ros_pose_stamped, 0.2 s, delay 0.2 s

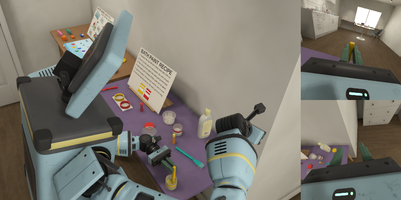R 560 -308 487, 80 16 -57, 21 -98 1, 50. L 399 -79 125, 16 -99 0, -99 -16 0, 13. Base. Camera -82 -708 1127, 39 69 -61, 87 -49 0
right_pose: {position: {x: 0.5603, y: -0.3077, z: 0.4872}, orientation: {x: -0.882, y: -0.095, z: -0.459, w: 0.042}}
right_gripper: {position: 0.0496}
left_pose: {position: {x: 0.3995, y: -0.0790, z: 0.1254}, orientation: {x: 0.538, y: -0.457, z: 0.541, w: 0.458}}
left_gripper: {position: 0.0125}
base: {forward: 0.0000, left: 0.0000, turn_left: 0.000}

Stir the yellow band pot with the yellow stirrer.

right_pose: {position: {x: 0.5598, y: -0.3074, z: 0.4873}, orientation: {x: -0.882, y: -0.095, z: -0.460, w: 0.042}}
left_pose: {position: {x: 0.3882, y: -0.0674, z: 0.1254}, orientation: {x: 0.539, y: -0.457, z: 0.541, w: 0.457}}
left_gripper: {position: 0.0000}
base: {forward: 0.0000, left: 0.0001, turn_left: 0.000}
